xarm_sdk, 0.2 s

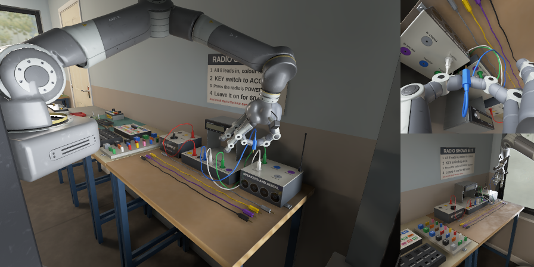R 475 -445 1064, 22 20 -95, -41 91 10, 6, tips 0 -18 157, 30 96 176, 0 12 160, -30 105 172. Base. Camera -263 -508 1323, 90 32 -29, 34 -94 1
arm.set_servo_cartesian([474.7, -445.1, 1064.5, 174.2, 16.6, -157.4])
arm.set_gripper_position(34)
arm.move_thumb(0.0, -17.5, 157.0)
arm.move_index(30.3, 96.0, 175.6)
arm.move_middle(0.0, 11.9, 159.7)
arm.move_ring(-30.3, 104.7, 172.4)
base.move(0.0, 0.0, 0.0)

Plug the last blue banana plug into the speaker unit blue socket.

arm.set_servo_cartesian([513.0, -474.9, 1072.4, 175.0, 18.6, -173.6])
arm.set_gripper_position(0)
arm.move_thumb(0.0, 0.3, 145.9)
arm.move_index(30.3, 95.6, 175.8)
arm.move_middle(0.0, -18.2, 138.3)
arm.move_ring(-30.3, 107.7, 170.4)
base.move(0.1, 0.0, 0.0)
